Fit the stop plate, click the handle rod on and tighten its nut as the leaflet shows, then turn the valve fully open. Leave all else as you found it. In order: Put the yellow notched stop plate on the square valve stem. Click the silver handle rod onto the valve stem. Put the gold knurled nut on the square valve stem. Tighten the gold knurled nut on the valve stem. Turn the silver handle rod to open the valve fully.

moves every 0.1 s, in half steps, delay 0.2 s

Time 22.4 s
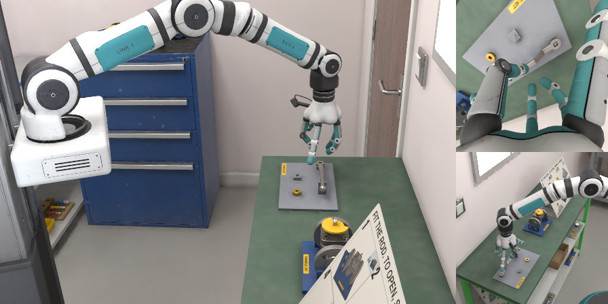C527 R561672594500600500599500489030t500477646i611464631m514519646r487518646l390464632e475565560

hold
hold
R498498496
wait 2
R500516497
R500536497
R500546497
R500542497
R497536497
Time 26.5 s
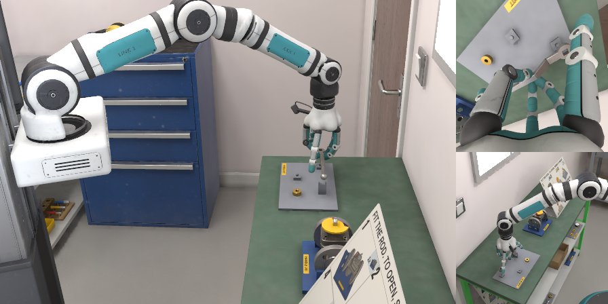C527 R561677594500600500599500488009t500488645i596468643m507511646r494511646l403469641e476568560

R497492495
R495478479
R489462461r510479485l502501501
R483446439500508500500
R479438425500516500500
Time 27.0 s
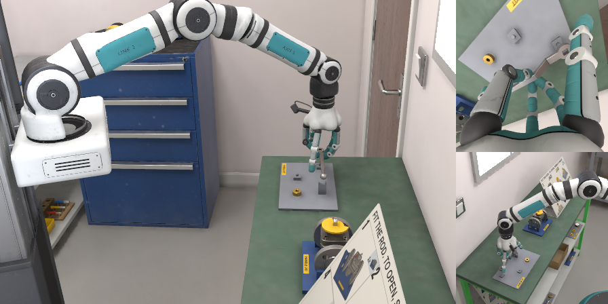C527 R561676593500600500599500488009t500488645i596468643m507511646r494511646l409470644e476566559

R479442422500526500500
R479452427500534503500
R482462433500538503500
R482468436499538501500m491480486r509479484l501500500
R482472436499536501500
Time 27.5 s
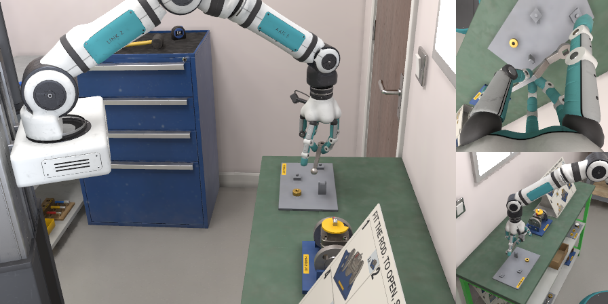C527 R556663576500600500596500473009t500488645i596468643m506511646r493511646l410471645e470549550

R481474434499536501500
R482478433499536501500
R482480433500536503500
R482484433500536503500
R479488433497538503500m492479486r509479485
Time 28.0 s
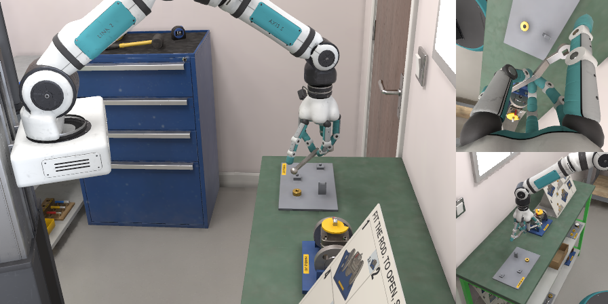C527 R551655556499600500579501438009t500488645i596468643m506511645r493510645l411471645e466540541

R479490433497538503500
R481492432499536501500
R482492430499536501500
R481494432499536501500
R481494434499536501500
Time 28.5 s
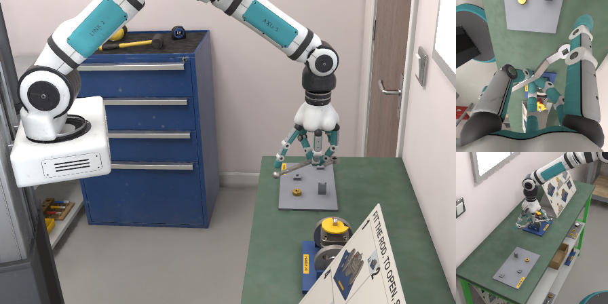C527 R547653540497600500555502416009t500488645i596468643m507510645r493510645l411471645e462535533

R481492434497536500500
R481492432497536500500
R481494432499536501500t500524483m493479487r508478485
R481494429499536501500
R478494426497536503500
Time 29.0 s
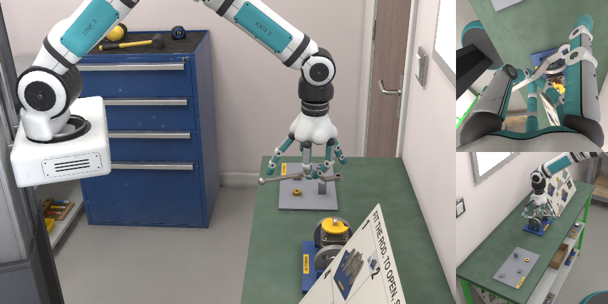C527 R542652520496600500519501402009t500488645i596468643m507510645r493510645l411471645e459532525

R477492423499530501500
R479494425499522501500
R481496434499514501500
R486502450
R488508468499502499500
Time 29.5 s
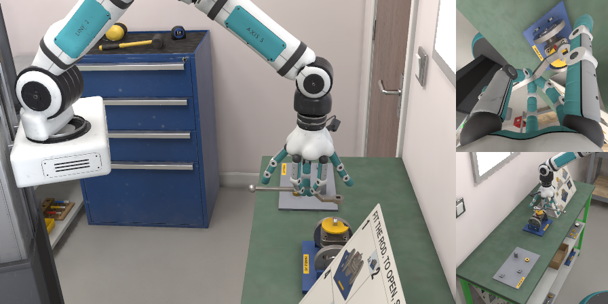C527 R536650499495600501489500401009t500487646i596468643m507510646r493510645l411471645e457531516

R493512483
R497508495
hold
R497496500
hold
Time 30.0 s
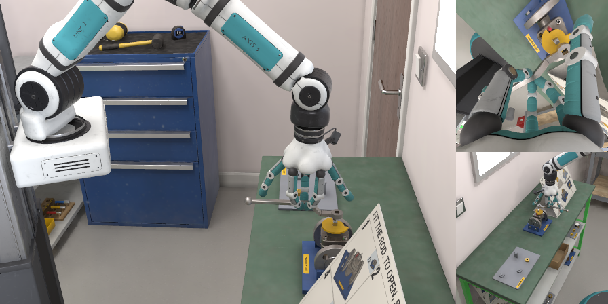C527 R534653491495600500486500401009t500487646i596468643m507510646r493510645l411471645e457532513

hold
Rt500525482m494480487r507478485
hold
hold
hold
hold
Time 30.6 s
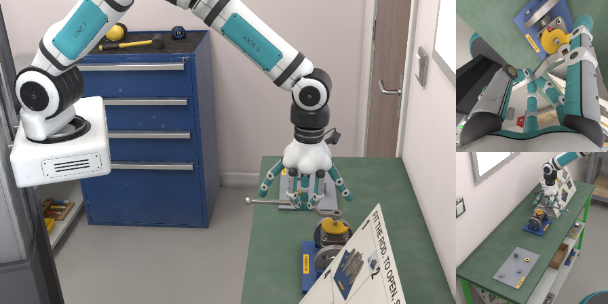C527 R534653491495600500486500401009t500487646i596468643m507510646r493510645l411471645e457531513

R497498503
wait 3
R498502509m495480487r506478485
R495508517501498499500
R497512516503498497500
R498512509
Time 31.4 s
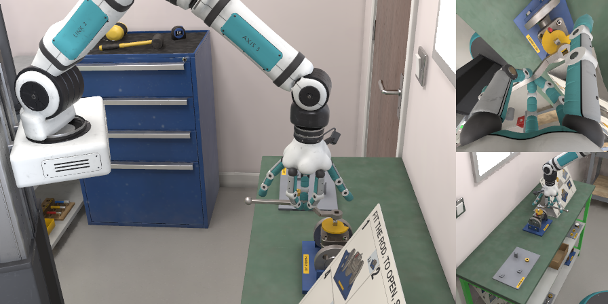C527 R534654492495600500486500401009t500487646i596468643m507510646r493510645l411471645e457531513

R497512503
R497512500
R497508500t500525481m496480488
R496506499
hold
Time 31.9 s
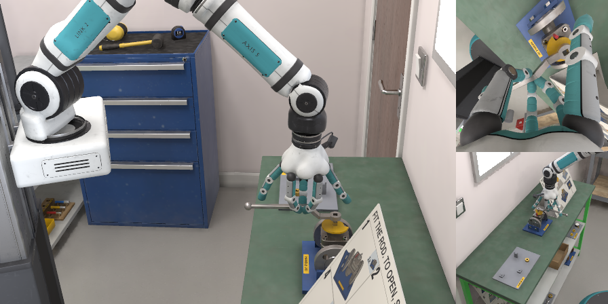C527 R534658494497600501487501401009t500487646i596468643m507510645r493510645l411471645e458532514

R496502496
R496500502
R497500506
R497498503
R496500496
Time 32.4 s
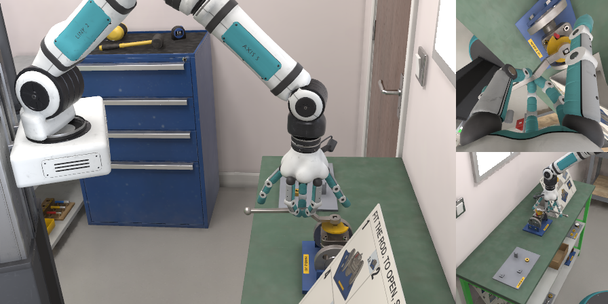C527 R534659494497600501487501401009t500487646i596468643m507509645r493509645l411471645e459533513

R497500497
R499500501
R500502503t499526481m497481489r506479486
R500504500
hold
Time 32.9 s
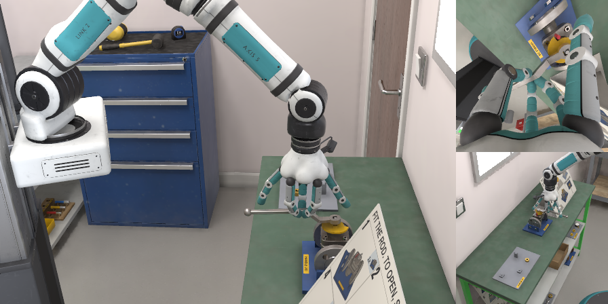C527 R534660494497600501487501401009t500487646i596468643m507509645r493509645l411471645e459533513

hold
hold
R499482501
R499466501
R497462500
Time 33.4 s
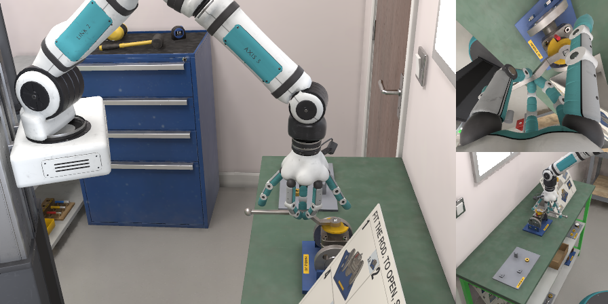C527 R534661494497600501487501401009t500487646i596468643m507510645r493509645l411471645e459534513

R497466497
R499476489
R499486483
R499494489
hold
